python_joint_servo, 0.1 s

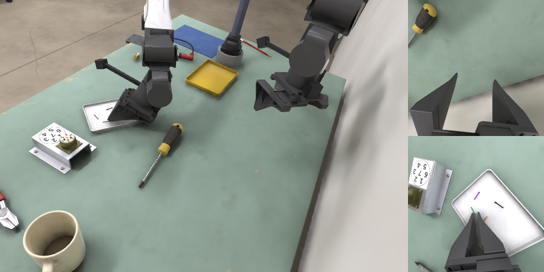R joints 28 39 87 48 119 -81, 504 -205 19, 32 -38 -87, -92 -33 -20, 9. L joints 12 28 59 87 89 52, 428 182 166, 10 -4 -99, -64 76 -10, 75. Camera 974 135 555, -69 -12 -71, -32 94 15
right.servo_j([0.481, 0.673, 1.510, 0.836, 2.080, -1.418])
right.gripper.move(0.009)
left.servo_j([0.211, 0.490, 1.026, 1.519, 1.552, 0.914])
left.gripper.move(0.075)

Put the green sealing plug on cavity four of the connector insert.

right.servo_j([0.486, 0.676, 1.521, 0.866, 2.099, -1.642])
